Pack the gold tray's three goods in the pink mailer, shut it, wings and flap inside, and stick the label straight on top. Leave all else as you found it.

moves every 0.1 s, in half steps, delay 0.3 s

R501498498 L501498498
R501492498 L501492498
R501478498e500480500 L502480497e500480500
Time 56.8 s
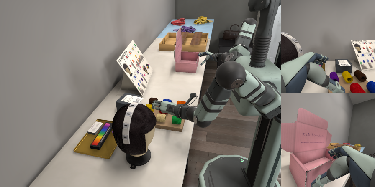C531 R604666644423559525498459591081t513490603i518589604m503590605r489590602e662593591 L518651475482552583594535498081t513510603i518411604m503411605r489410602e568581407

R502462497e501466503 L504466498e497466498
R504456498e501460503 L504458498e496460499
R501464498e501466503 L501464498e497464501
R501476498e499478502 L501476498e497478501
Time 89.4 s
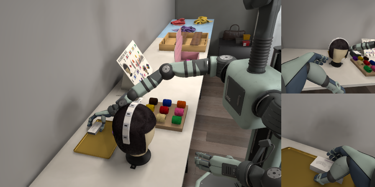C531 R424686480457574449411476540061t514504605i518578606m503578605r490578602e527624514 L548633372498556583599512494081t513510603i518411604m503410605r489410602e643625330

R506508499t500514499i500493500m500495500r500498500
Rt500510499r500498500
Rt499502500m500499500r500499500
Rt499500500i500498500m500495500
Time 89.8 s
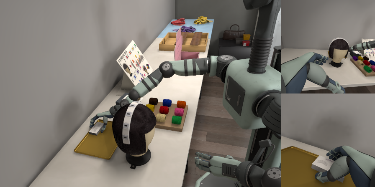C531 R426687478457574449412476540050t514511605i518573606m503574605r490579602e527623515 L548633372498556583599512494081t513510603i518411604m503410605r489410602e643625330

R504504501t499504500i500497500m500493500r500498500
Rt500511498i500494499m500492499
Rt500514497i500492499m500492499r499496501
hold
Rt500514497i500494499m500489498
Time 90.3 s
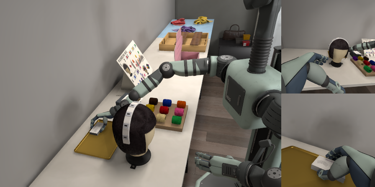C531 R426687478456574449412476540043t514514604i517568606m503572605r490580602e527623515 L548634372498556583599511494081t513510603i518411604m503410605r489410602e643625330

Rt500514497m501487498
R502504501r500496500
Rt499514497i500498500
hold
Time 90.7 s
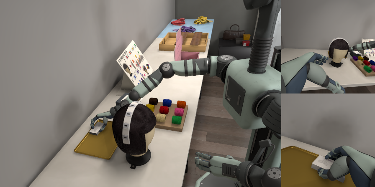C531 R426687478456574449412475540037t514517604i518561604m502573605r490579602e527623515 L548634372498556583599512494081t513510603i518411604m503410605r489410602e643625330

R505478503e504486515
R509434508e503454531
R518398512t499512498i500501500e510426545
R535390516497494501500t499511498i500502500r500498500
R557408519496486499500
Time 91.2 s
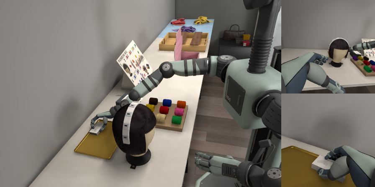C531 R427684478457575449411476540036t514517604i518560604m503572606r490577602e527619519 L548634372498556583599511494081t513510603i518411604m503410605r489410602e643625330

R578430521494480498500t499512498i500499500r500498500
R594454522491476499500t499514497i500497500r500498500
R605468520489472498500t499515497r500498500
R609476517488470497500m501487498r500498500
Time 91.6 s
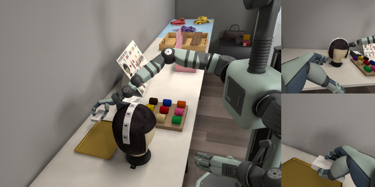C531 R434665481459573446410476536037t514517604i518561604m503572606r490575602e532606530 L548633372498556583599512494081t513510603i518411604m503410605r489410602e643625330

R609478517488470499500t500516497r500498500
R608478519488470499500e575514579
R608478519488470499500e580526575
R608478519489468498500
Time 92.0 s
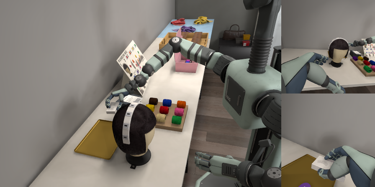C531 R458656484473569433404480518036t514517604i518559604m503572606r490573602e549600553 L548633372498556583599511494081t513510603i518411604m503410605r489410602e643625330

R609478517489468498500
R585482513491476499500
R542492506
R511500502498496499500
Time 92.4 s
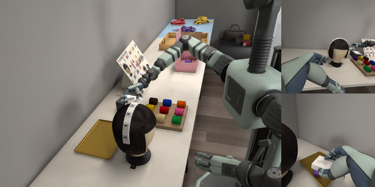C531 R482651487489563423402481498036t514517604i518559604m503572606r490573602e567606568 L548633372498556583599511494081t513510603i518411604m503410605r489410602e643625330

Rt498510498i499502500m501487498
hold
B499498499
Rt499511498m501488498 B495493496
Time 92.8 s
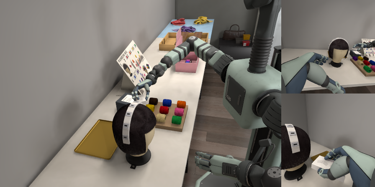C531 R490649488496560420402481491036t514517604i518559604m503572606r490573602e571609570 L548633372498556583599511494081t513510603i518411604m503410605r489410602e643625329

B490487491
B485479486
B480472481
B475466477
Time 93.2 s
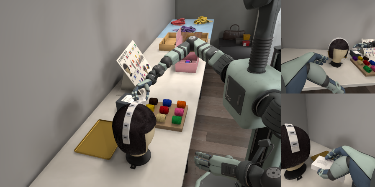C531 R491650489496561421402481491037t513516605i517561604m503572606r490572602e572609572 L548634373499556583599511494081t513510603i518411604m503410605r489410602e643625331

B470461473
B467456470
B464452467
B461449465
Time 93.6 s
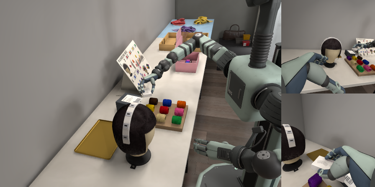C531 R500650509491560421402481496037t513516605i517561604m504572606r490572602e586609587 L551634390503556583599511489081t513510603i518411604m503410605r489410602e643625342

B459446463
B457444462
B457444461
B457445461
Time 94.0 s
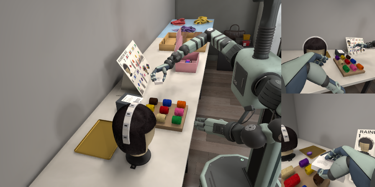C531 R519650542484560422402481506037t513516605i517561604m504572606r490572602e612609611 L559634419511556582597511479081t513510603i518411604m503410605r489410602e646625362

B459446463
B460448465
B463451466
B466455468
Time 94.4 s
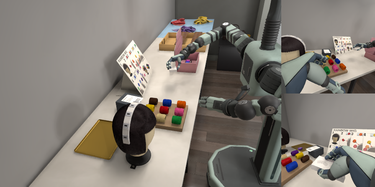C531 R550650585473560425404481519037t513516605i517561604m504572606r490572602e655609643 L573633457522556580594511466081t513510603i518411604m503410605r489410602e653625392

B470459472
B473465476
B478471480
B483477484
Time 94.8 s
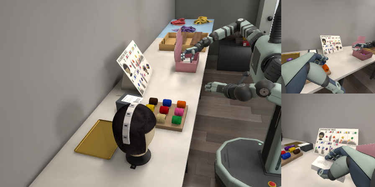C531 R577650614466560428406481528037t513516605i517561604m504572606r490572602e686609660 L588633484530556577590511457081t513510603i518411604m503410605r489410602e660625411

B489484489
B494491494
hold
hold
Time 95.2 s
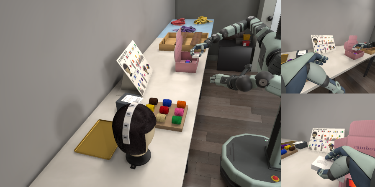C531 R594649629462560430408481533037t513516605i517561604m504572606r490572602e703608668 L597633499534556576587512452081t513510603i518411604m503410605r489410602e664625420

Ri501499500m500489498r499499500
hold
hold
hold
